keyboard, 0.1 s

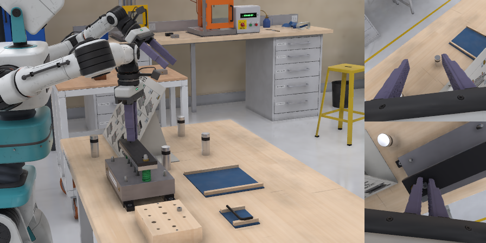R -169 490 1621, 0 100 0, -26 0 -97, 12. L -58 315 1951, 72 64 -26, -34 0 -94, 72. Base. Camera 636, -1 27 96, 100 3 0

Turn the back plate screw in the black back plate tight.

R> a1 s1 e12 x12
